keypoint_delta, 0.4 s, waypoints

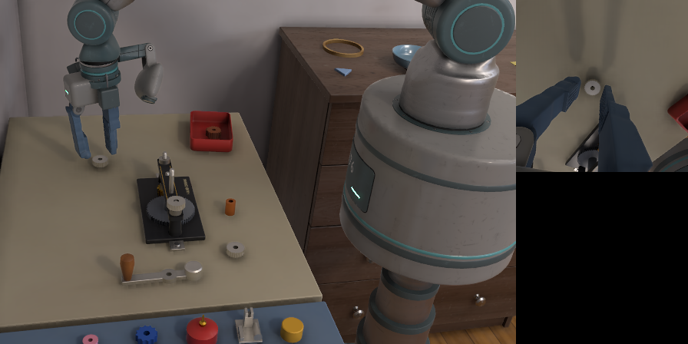R -219 614 1045, 6 100 4, 85 -7 52, 36. Base. Camera 652, 5 52 85, 100 -10 0

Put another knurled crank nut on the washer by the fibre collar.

R502522499499500499499500499
